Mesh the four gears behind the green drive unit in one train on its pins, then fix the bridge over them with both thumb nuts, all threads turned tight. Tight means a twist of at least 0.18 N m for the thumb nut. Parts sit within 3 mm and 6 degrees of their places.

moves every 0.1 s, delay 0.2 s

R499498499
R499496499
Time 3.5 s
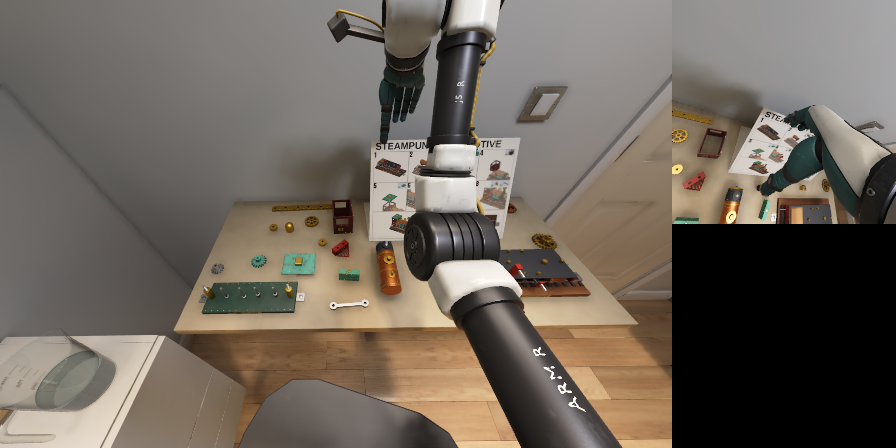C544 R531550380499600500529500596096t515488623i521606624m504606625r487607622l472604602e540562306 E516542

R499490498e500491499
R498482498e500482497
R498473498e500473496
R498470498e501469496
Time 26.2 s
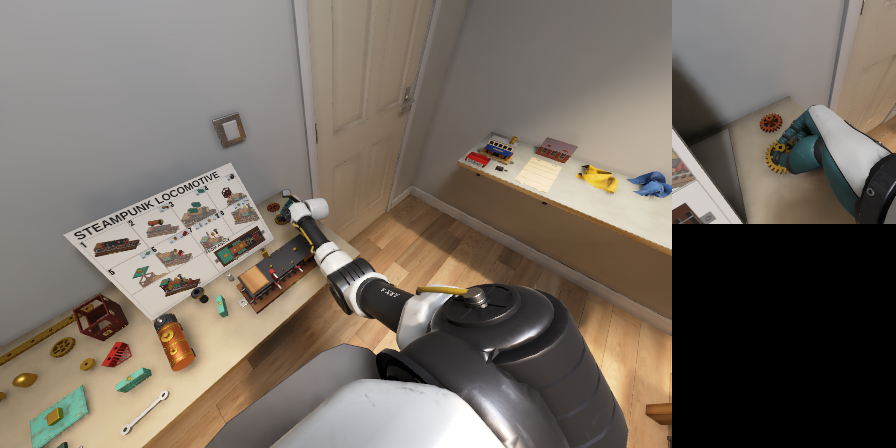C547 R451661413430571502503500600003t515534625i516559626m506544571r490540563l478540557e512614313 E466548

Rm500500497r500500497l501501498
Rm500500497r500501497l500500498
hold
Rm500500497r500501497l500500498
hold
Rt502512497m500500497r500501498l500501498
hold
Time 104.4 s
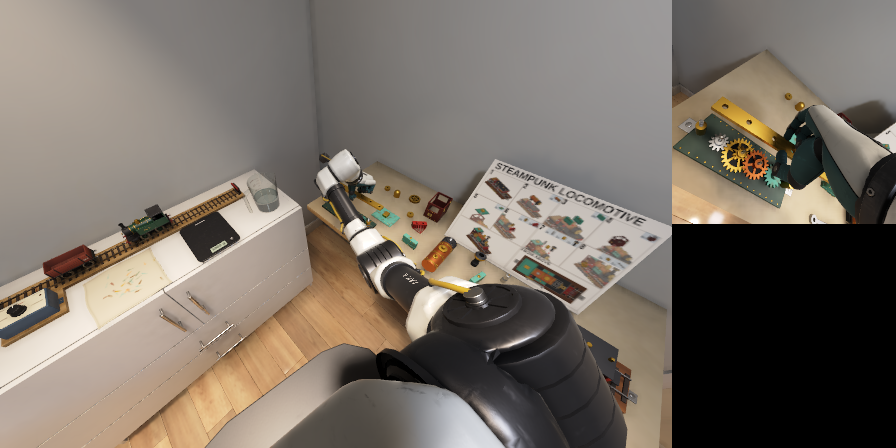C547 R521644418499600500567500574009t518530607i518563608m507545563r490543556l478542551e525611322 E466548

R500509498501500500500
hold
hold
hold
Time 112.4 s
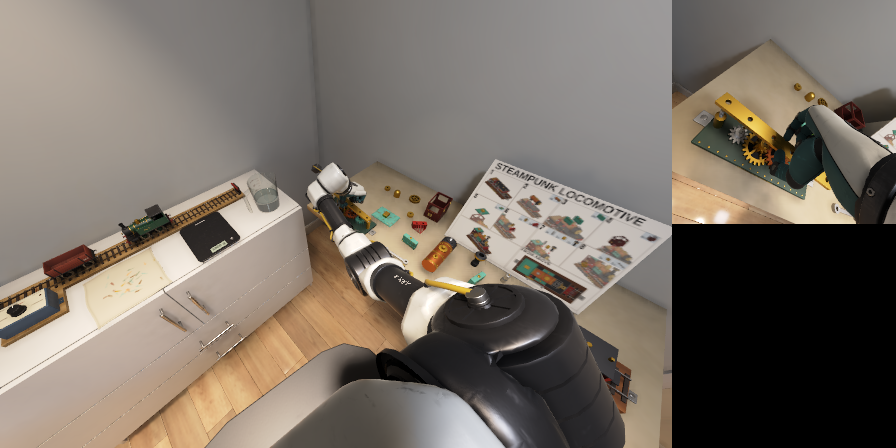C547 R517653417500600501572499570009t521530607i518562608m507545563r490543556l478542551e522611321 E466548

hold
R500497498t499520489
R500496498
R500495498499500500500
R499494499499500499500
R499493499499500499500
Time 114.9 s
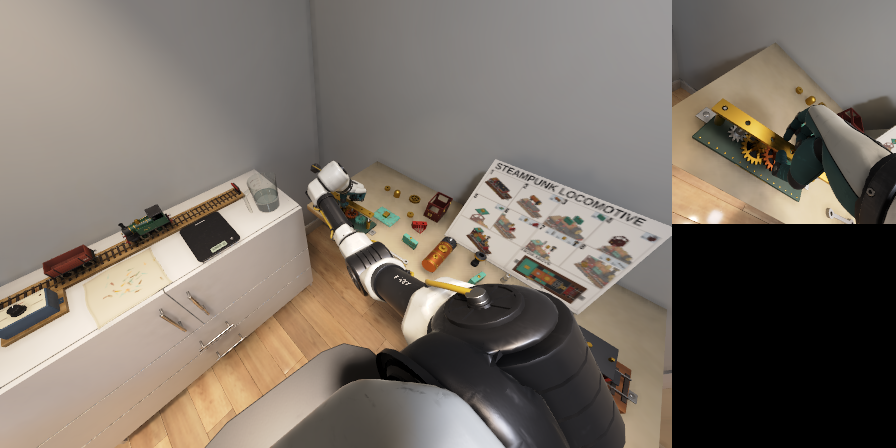C547 R517651417501600499567500575009t518530607i518562609m507545563r490543556l478542551e522611321 E466548

R499497498500499500500
hold
hold
hold
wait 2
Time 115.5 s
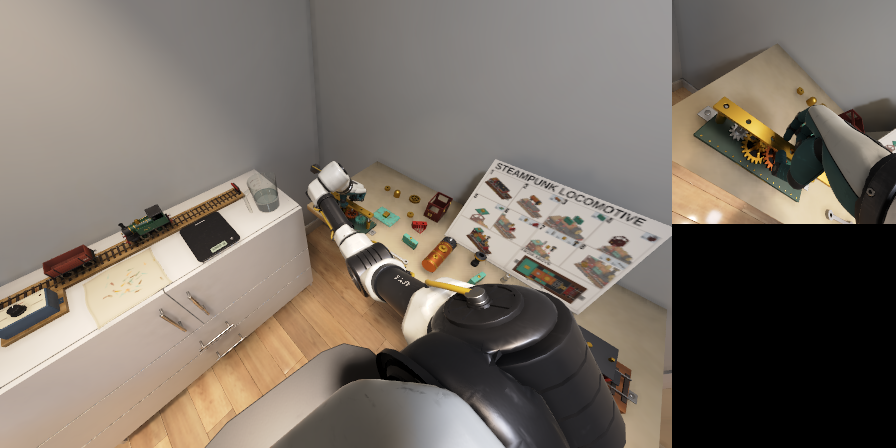C547 R517651417501600499566500575009t519530607i518562609m507545563r490543556l478542551e523611321 E466548

R500498499501499501500
R500499499
R500500498502500501500
R500499498502500502500
R500500498
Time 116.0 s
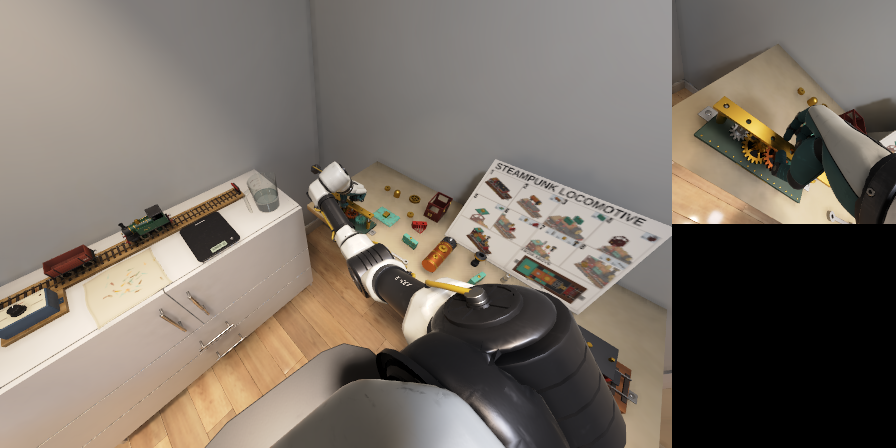C547 R517652417500600500566500575009t518530607i518562609m507545563r490543556l478542551e523612320 E466548

R500499499501500501500
R500499498501500501500
hold
hold
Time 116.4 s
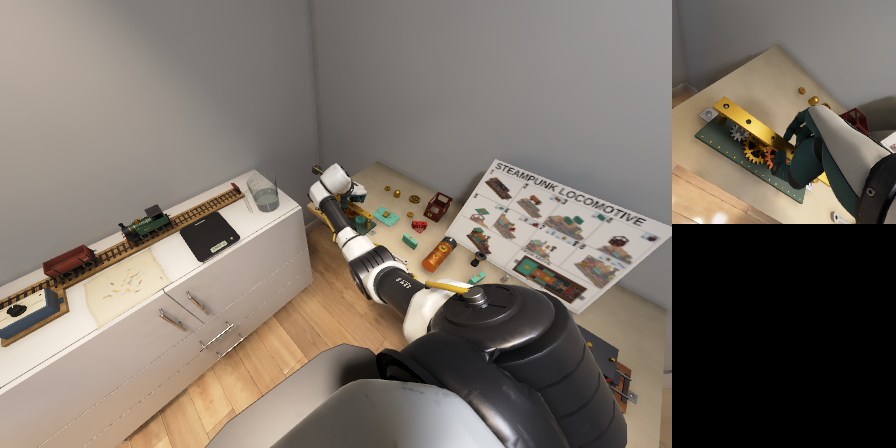C547 R517653417498600502566500575009t518530607i518562609m507545563r490543556l478542551e524612320 E466548

hold
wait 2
R499497499498499502500
R499497499497499503500t498519488i504480486
R500497499496500504500
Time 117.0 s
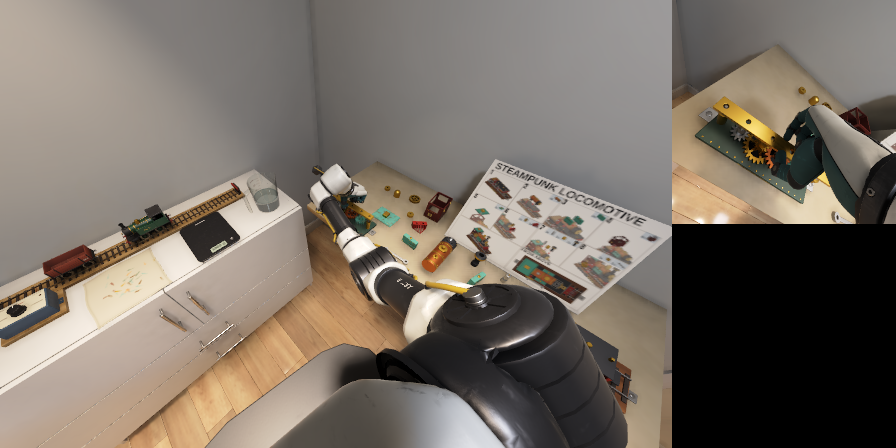C547 R517653417497600501566501575009t519530607i518562609m507545563r490543556l478542551e524612320 E466548

R500498499498500503500
R500500499
R499501498501499502500
R499502497
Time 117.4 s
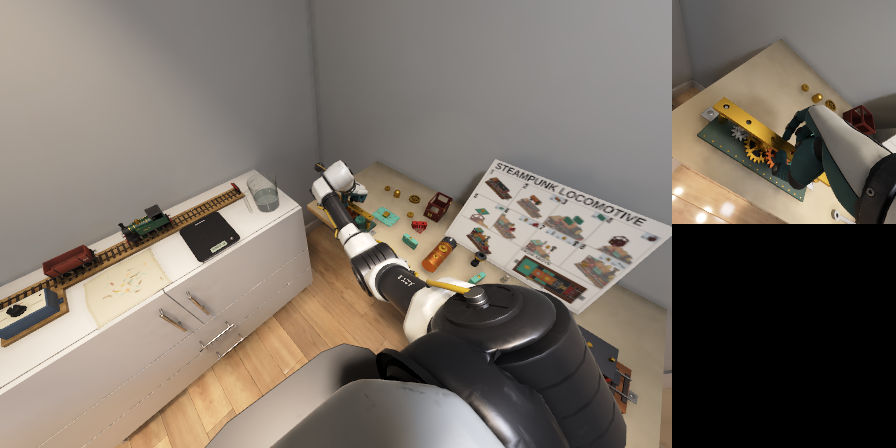C548 R517653417493600498566506575009t518530607i519562608m507545563r490543556l478542551e525611321 E466548

R499502497501499501500
R499503497
R499504497
R499504497
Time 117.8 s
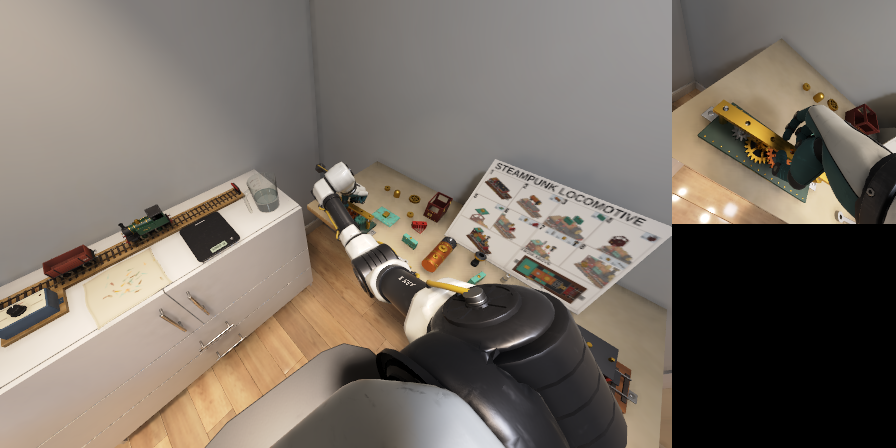C547 R517654417492600499566506575009t518530608i519562608m507545563r490543556l478542551e526612320 E466548

R500497498
hold
hold
hold
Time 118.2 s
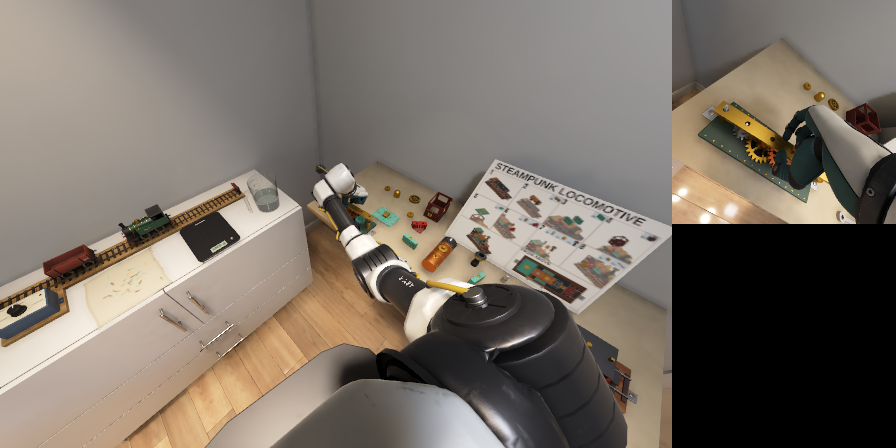C548 R517654417491600499566506575009t518530608i519562608m507545563r490543556l478542551e526612320 E466548

R499497497i503481487
hold
hold
R500498497501501500500
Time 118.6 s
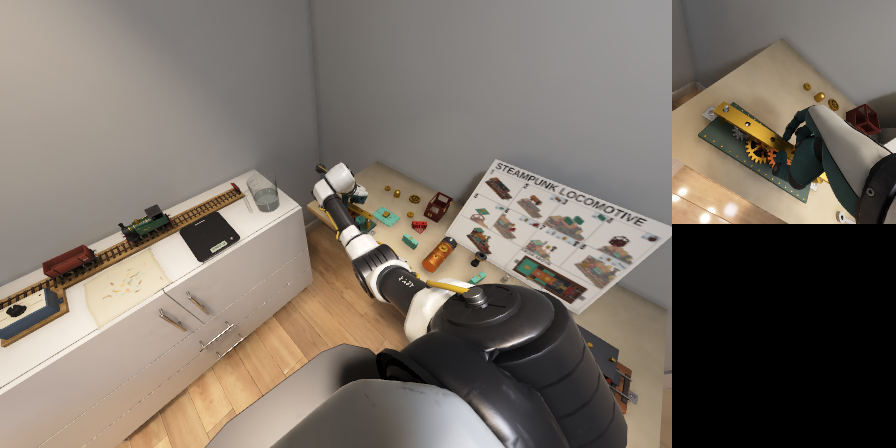C548 R517654417491600499566506575009t517530608i518562608m507545563r490543556l478542551e526612320 E466548

hold
R500498497500502500500
R501498498500502500500
R501498498500502500500
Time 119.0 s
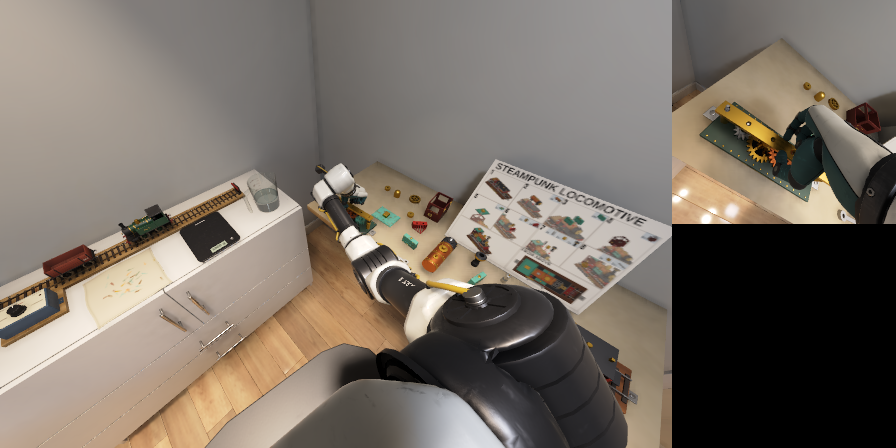C548 R517654417491600500567506574009t517530608i518562608m507545563r490543556l478542551e526612320 E466548

R501498497500502500500
R501498497500503499500
R501499497
hold
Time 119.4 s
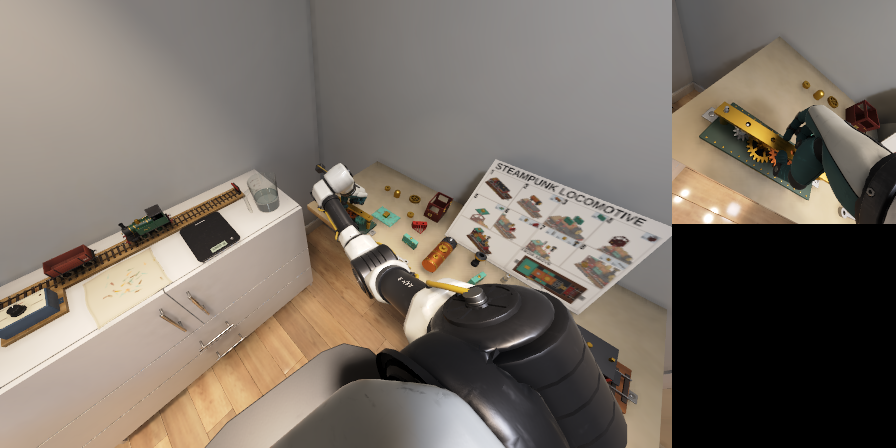C548 R517654417491600500569506572009t516530608i518562608m507545563r490543556l478542551e525612320 E466548

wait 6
R502499498
hold
hold
R502499498500500500500
R502499499
hold
hold
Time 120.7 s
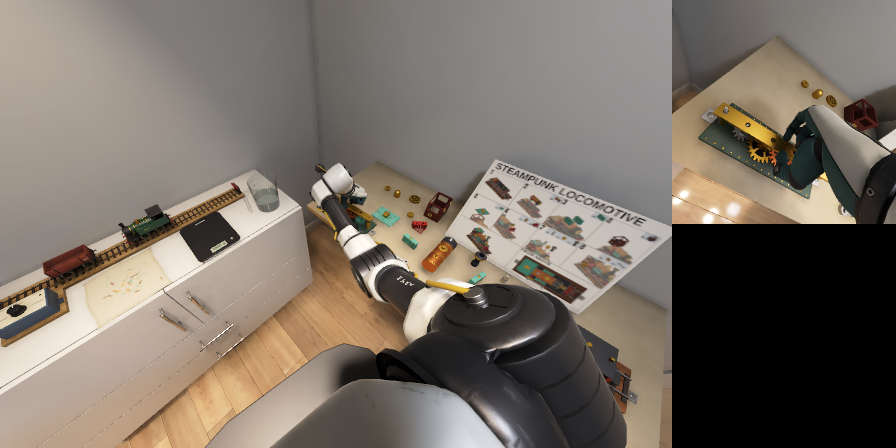C547 R517655417491600500569506572009t516530608i518562608m507545563r490543556l478542551e525612321 E466548

R502498498
Rt502519488i504481488
R501498498
hold
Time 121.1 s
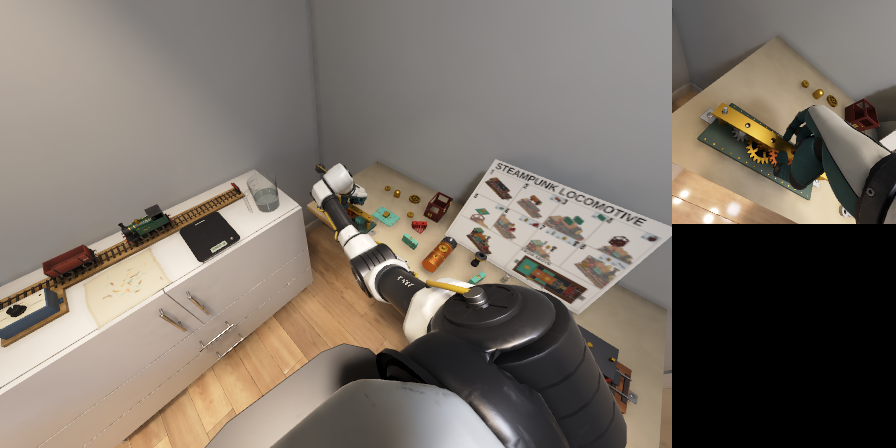C548 R517655417491600500569506572009t516530608i518562608m507545563r490543556l478542551e525612320 E466548

hold
R501497498500499500500
hold
hold
R500498498
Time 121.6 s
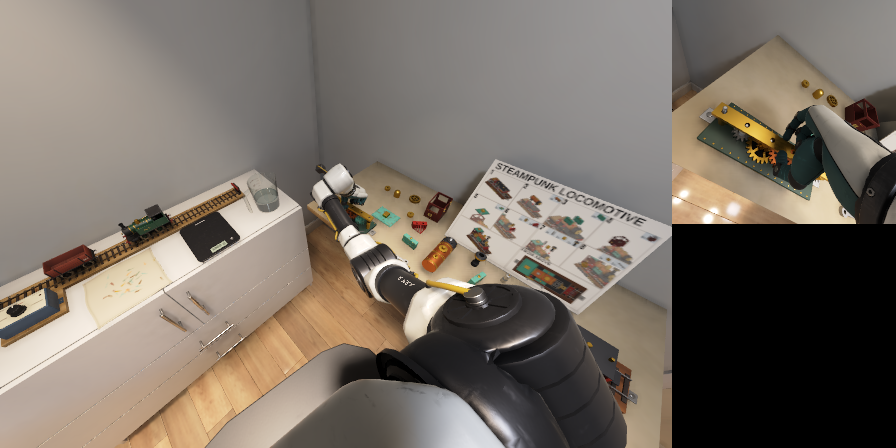C548 R517655417491600500569506572009t517530608i519562608m507545563r490543556l478542551e525612320 E466548

R500499499
R500500499
R500500499
R499501499
R499501499
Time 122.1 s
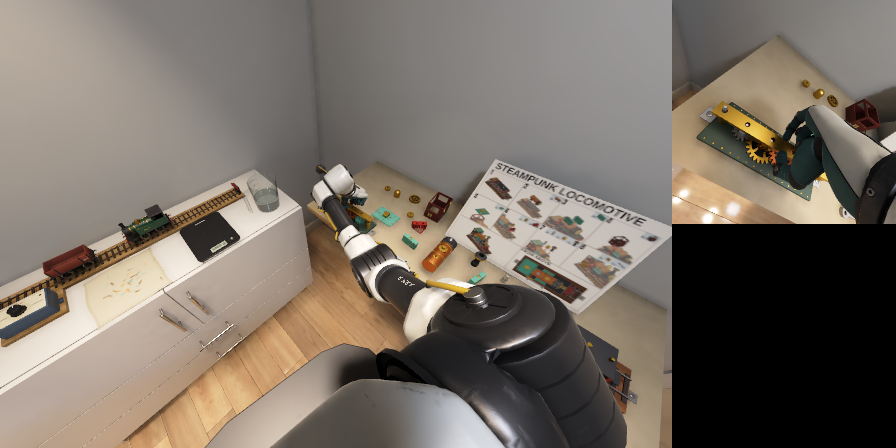C547 R517656417491600500569506572009t517530608i519562608m507545563r490543556l478542551e525612321 E466548

hold
R500499498
hold
hold
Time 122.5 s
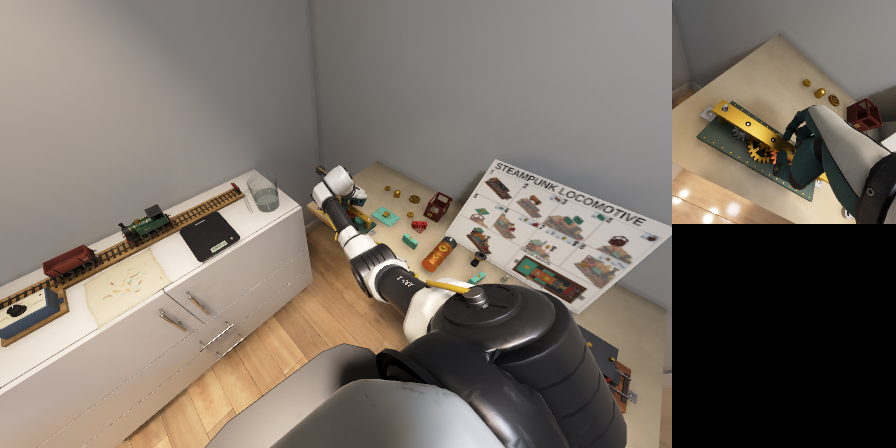C547 R517657418491600500569506572009t517530608i519562608m507545563r490543556l478542551e525612321 E466548

hold
hold
R500498499t501515491i502485492
Rt500506498i500495498
Rt500499500i500501500
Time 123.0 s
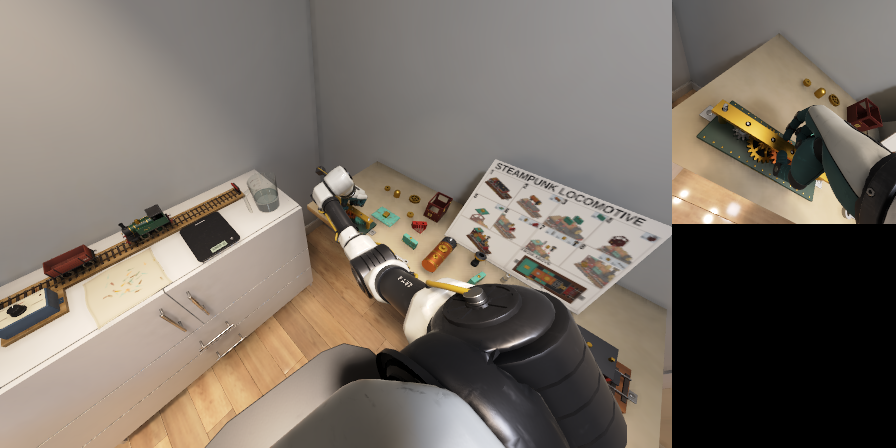C547 R517657417491600500569506572009t516530608i518562608m507545563r490543556l478542551e525612321 E466548

R500498498500501500500t501496501i501503500
Rt500494500i500506500
Rt500492500i499508499m500499505r500498503l500498504
R499498499t500496499i499505499m500498507r500497504l500499503
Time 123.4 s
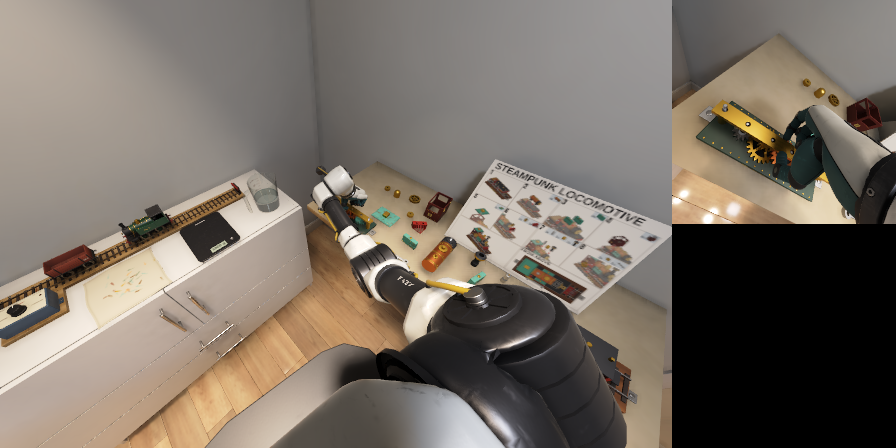C547 R517657418491600500569506572014t517527608i518565609m507545563r490543556l478542551e525612321 E466548

Rt500499499m500499508r500498506l501498506
R500496499m500500506
R501488498t500501499m500500505l500500503
R504478498r500500502l500500502
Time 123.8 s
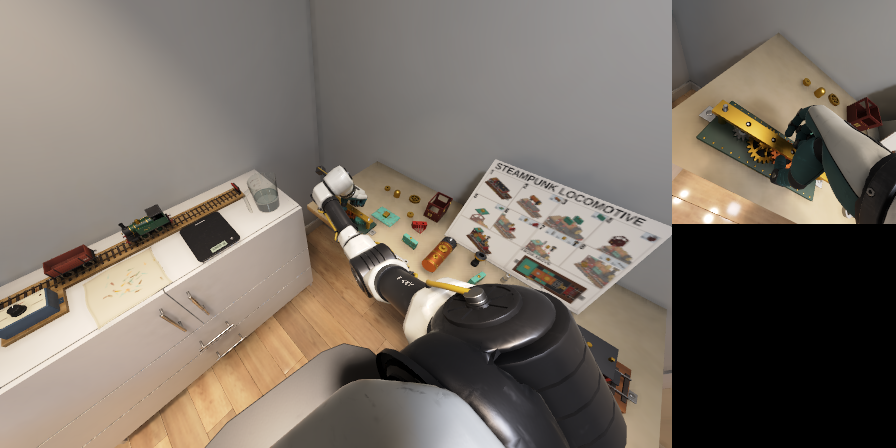C547 R517657418491600500569506572019t516523607i517570608m507544571r490540562l479539556e525611321 E466548

R516473499500500499500r500500502l500500502
R529472499500500498500r500500502
R541475498501501497500r500500502
R546477498501501497500
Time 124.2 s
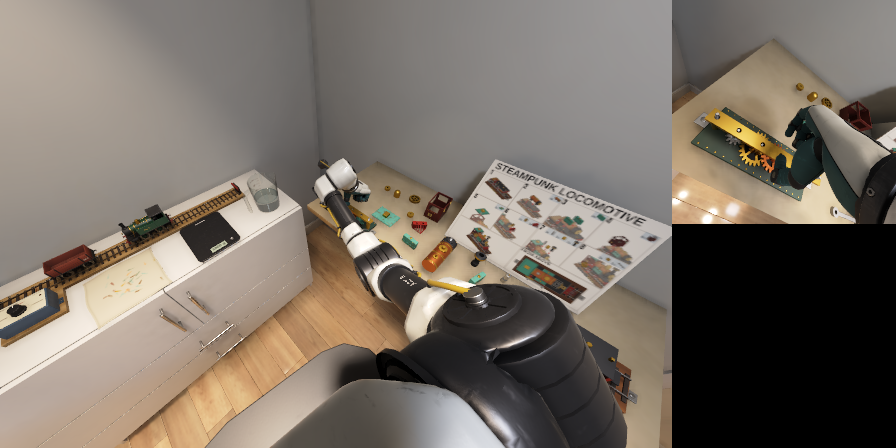C547 R523648418492600500570505572019t517524606i517570608m507543574r490540565l478539559e530612322 E466548

R546480498501501497500
R543481499501501497500
R536485498
R528487499501500498500
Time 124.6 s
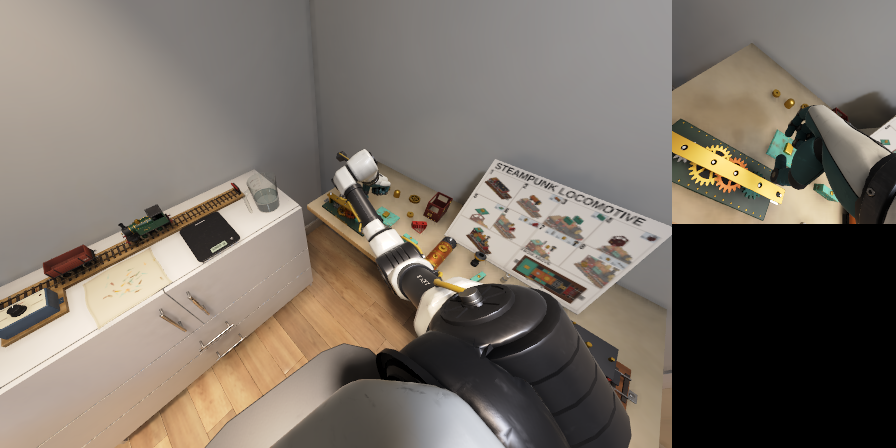C547 R540641417496600502571502571018t517524606i517570608m507543574r490540566l478539559e543611322 E466548

R515492499
R506495498500500499500
hold
hold
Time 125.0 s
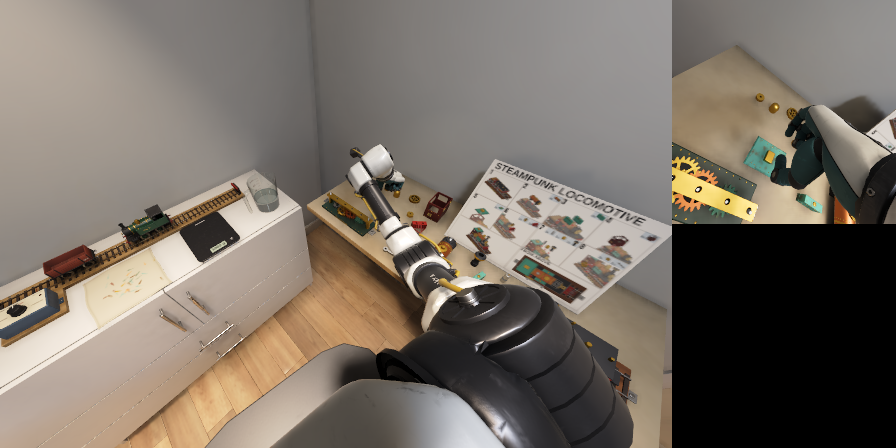C547 R548638417498600502571500571018t517524606i517570608m507543574r490540566l478539559e549610322 E466548

hold
Rt500500501i499501502
Rt501495509i498508511
R500498499t502482517i497521517
Rt500472516i499528513
Rt500471507i500522505
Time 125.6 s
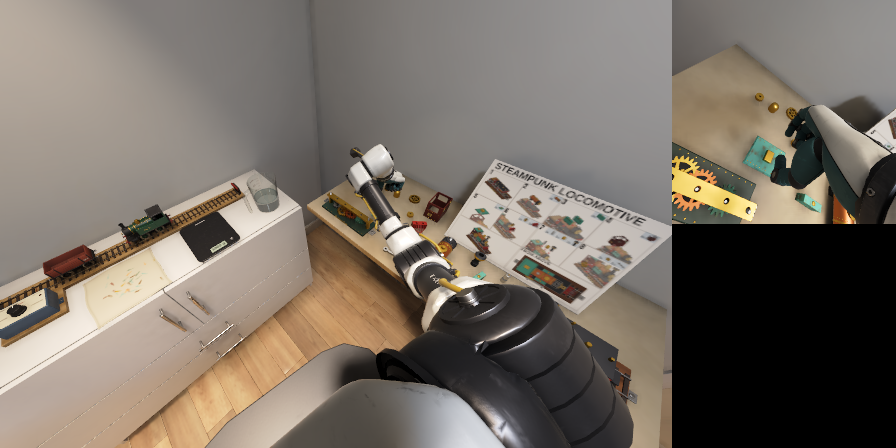C547 R548638417498600502571500571024t517521612i516576615m507543574r490540566l478539559e549610322 E466548

Rt498482500
Rt498491498i501506499
hold
hold
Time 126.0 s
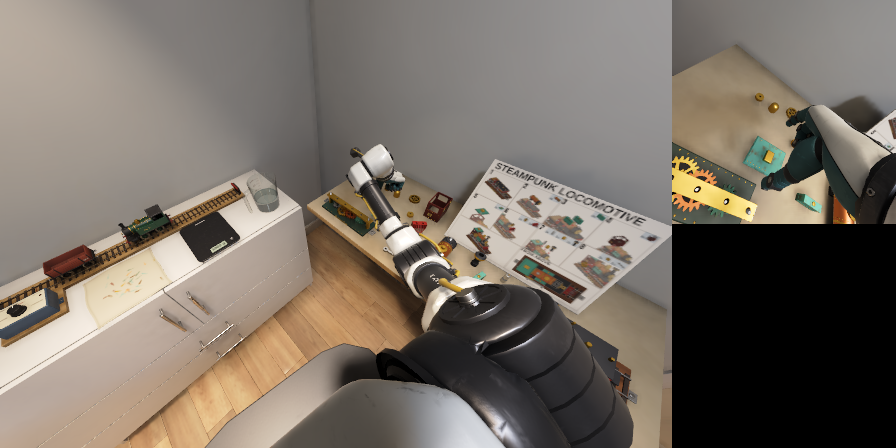C547 R548638417498600502571500571068t517490624i515602624m507543574r490540566l478539559e549610322 E466548

R507500498t500512501i500489501
R515502499t500517502i500483502
R521504499500501500500t499516501i499485501
R521504499t499513500i499488500
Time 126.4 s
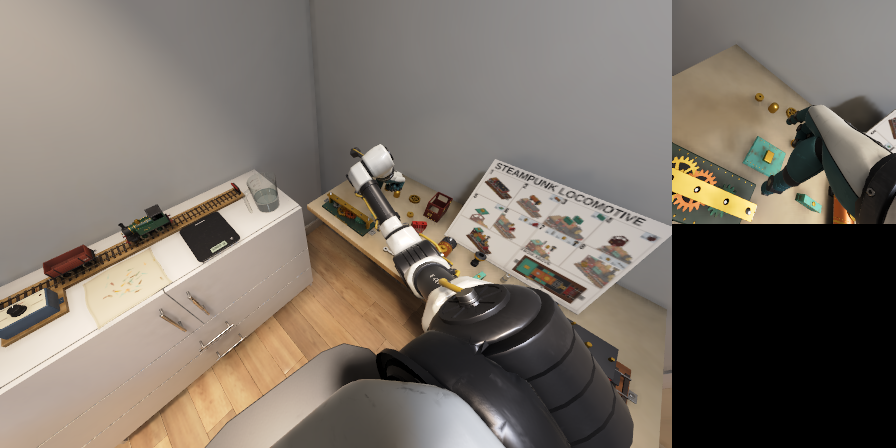C547 R550639417498600502571500571062t516494624i516598625m507543574r490540566l478539559e552610321 E466548

R521504498t500512500i500489500
R520503498499500499500t500513500i500489500
R520503498t500504500i500497500
R520503499t501515498i501486498m500500498r500500498l501500499
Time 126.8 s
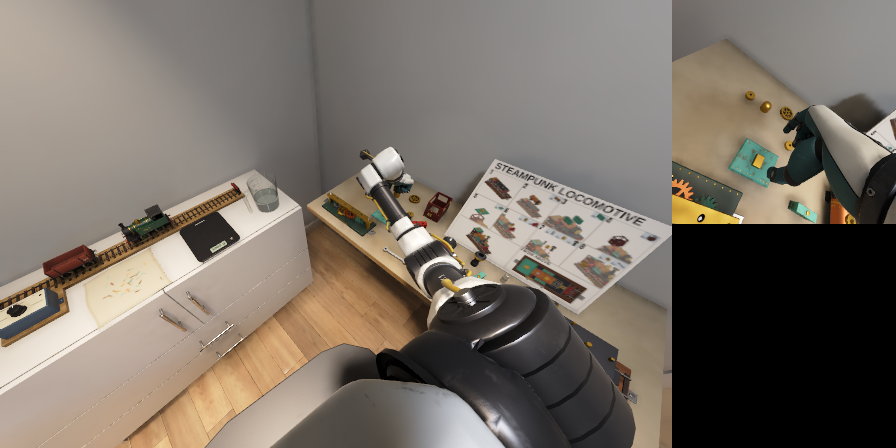C547 R558641417498600502571500570036t515512625i515581626m507543574r490540566l478539559e558609320 E466548

R521504499t500502500i500496500m499500500r500500501l501500501
R521504498500501499500t500499500i500499500m500500501r500500501
R520504498t500496501i500503501m500500501r500500501
R520504498t500499500i500501500
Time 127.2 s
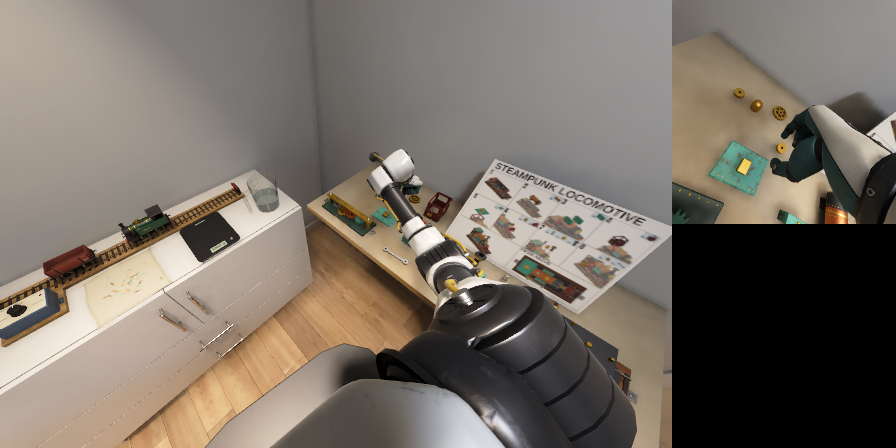C547 R566643417499600501571500570021t515522624i515572625m506543573r490540566l479539559e564607319 E466548

R519505499
R519506499
R517509499499501500500
R515511499
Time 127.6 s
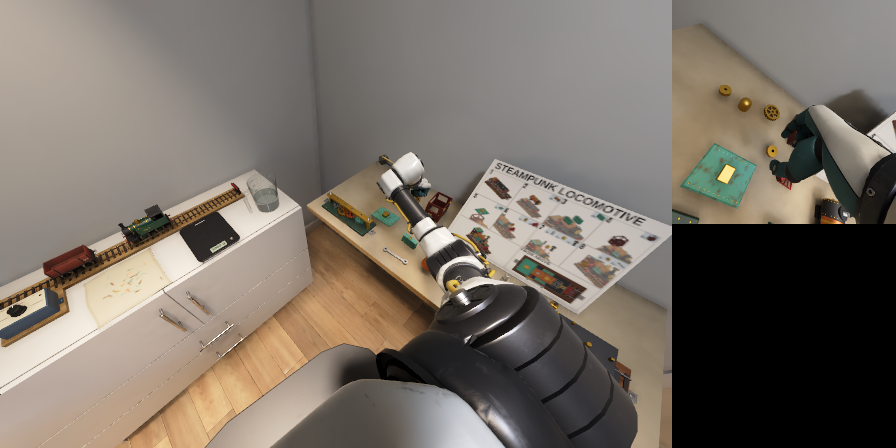C547 R574646417499600501572500569025t515519624i515574625m506543574r490540566l479539560e568606318 E466548

R509513499
R504513498
R500509498
hold
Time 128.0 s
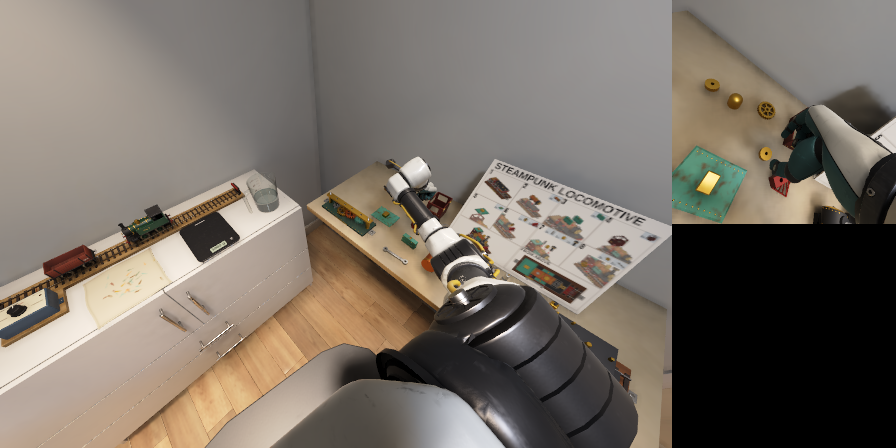C547 R579651417499600500573501569025t515519624i515574625m506543574r490540566l479539560e568606318 E466548

hold
hold
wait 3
R499506498501496499500
R499515498501493499500
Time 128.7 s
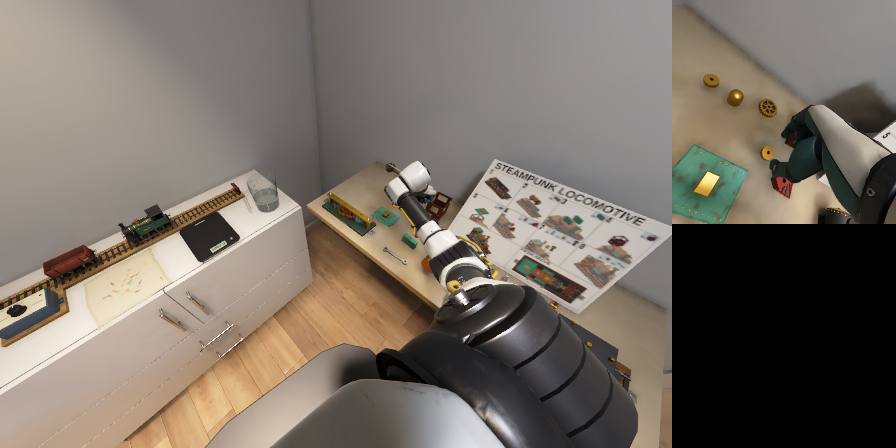C547 R579653417499600500573501569025t515519624i515574625m506543574r490540566l479539560e568606318 E466548

R499521498500493499500
R499521499500495500500
R499518499
R499514498
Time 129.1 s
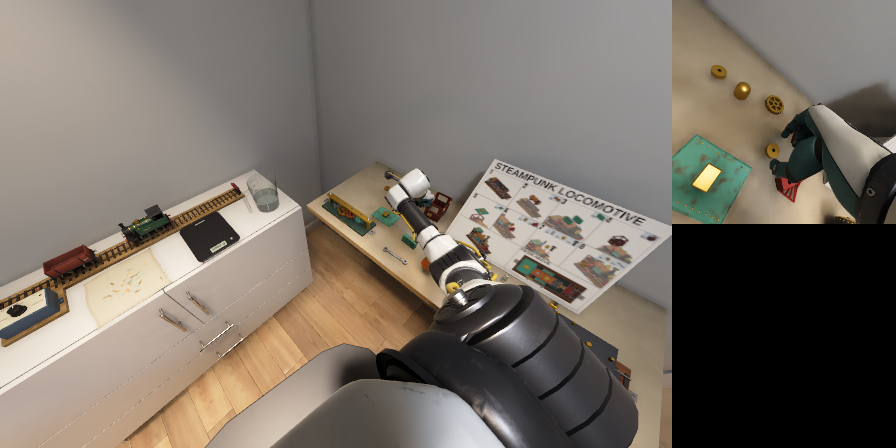C547 R579660417500600500567500575025t515519624i515574625m506543574r490540566l479539560e567608316 E466548

R499507498
hold
hold
hold
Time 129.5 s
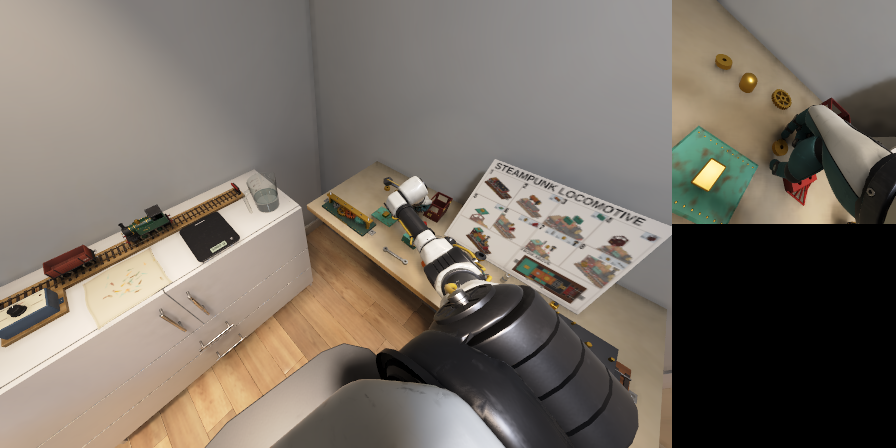C547 R579665417500600500566500575025t515519624i515574625m506543574r490540566l479539560e566610316 E466548

hold
Rt500505500i500495500
R499498500
Rt500505500
Rt500504500i500495500
Rt500504500
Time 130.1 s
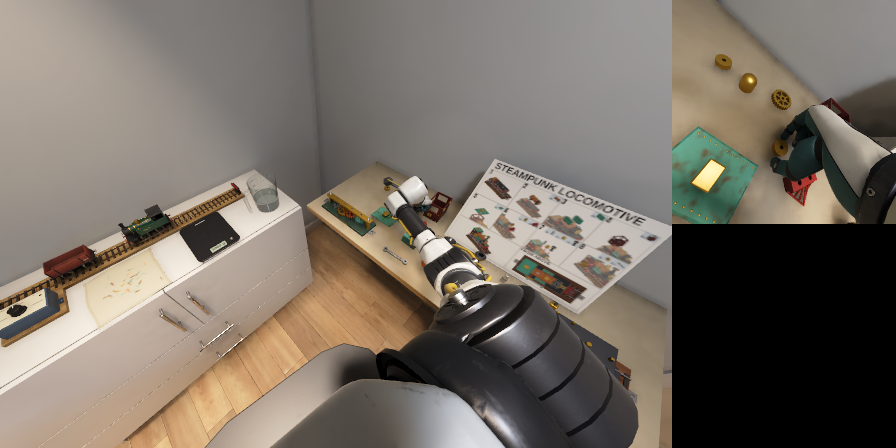C547 R579665417500600500566500575018t515524624i515570625m506543574r490540566l479539560e565609316 E466548

R500498498t500504500i500495500
Rt500504500i500495500
Rt499500500i500499500
Rt500504499i500496499m500500499r500500499l500500499
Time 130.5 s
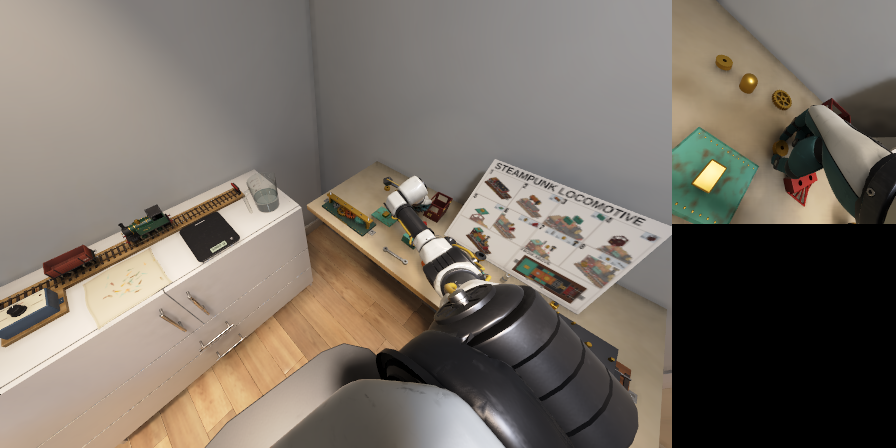C547 R579665417500600500566500575012t515527625i515566626m506543574r490540566l479539560e565609316 E466548

Rt501508498i501492498m500500497r500500497l500500497
Ri501492498
Rt501509498i501491498m500500497r500500497l501500497
Rt501510498m500500497r500500497l501500498
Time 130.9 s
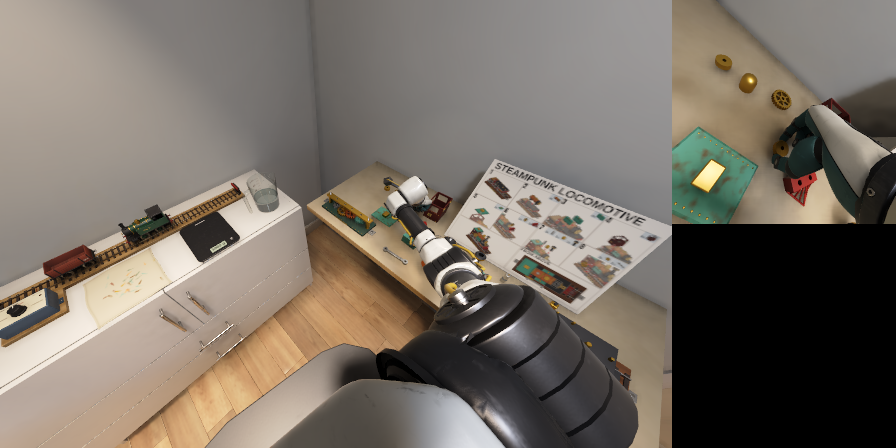C547 R579665417500600500566500575011t515528624i516564625m506543572r490540564l479539558e565609316 E466548

Rm500500497r500500497l501500498
Rm500500497r500500497l500500498
hold
Ri501491497m500500497r500501497l500500498
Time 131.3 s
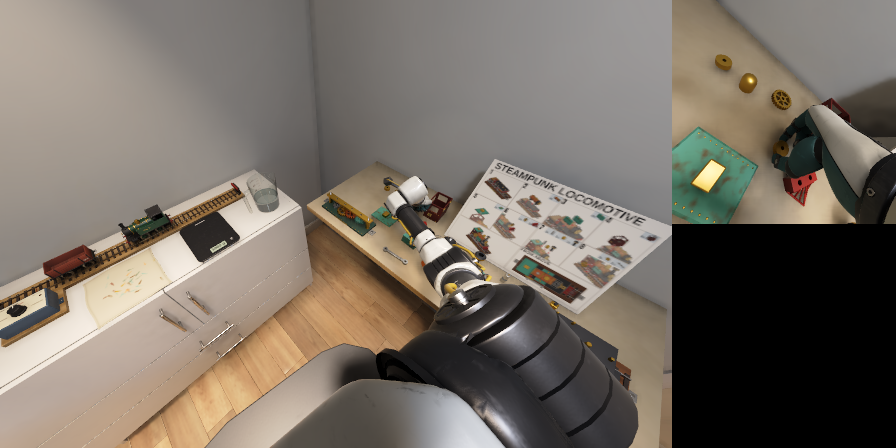C547 R579665417500600500566500575011t515529624i515564626m507544568r490540560l479540555e565609316 E466548

hold
Rt500509498m500500497r500501498l500501498
Rr499501498
R499494499i501490498m500501498
R499489499t501510497r500501499l500501499
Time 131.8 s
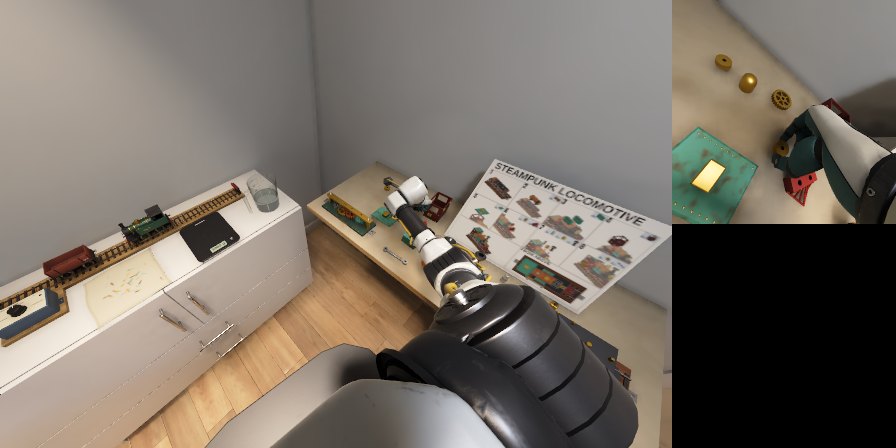C547 R579665417500600500566500575011t515528624i515564625m507544565r490541558l479540552e565609316 E466548

R499478499m500501499r500501499
R497470497500498500500i502490497l500501499
R489468494500492500500i502489497r500501499
R479472490500485500500t501510498
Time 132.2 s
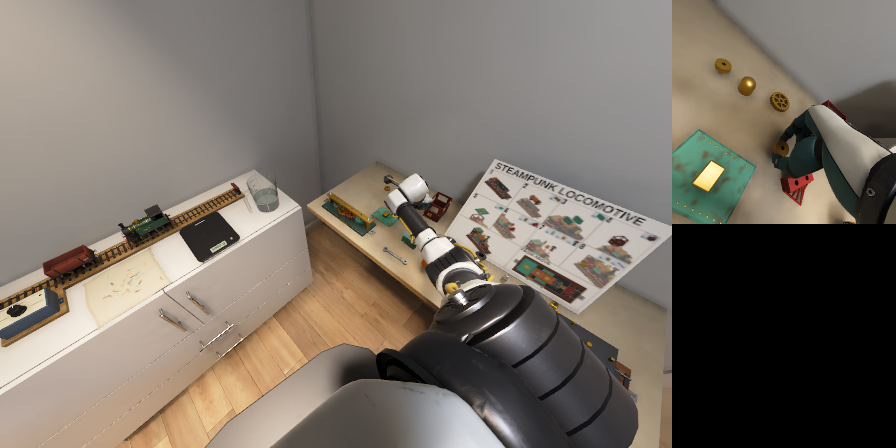C547 R579660417500600500566500575011t515529624i515564626m507545563r490542556l478541551e569608316 E466548

R472479488500480500500
R470485487500479500500t501512497i501489496
R470490488500479500500
R470491488500479500500
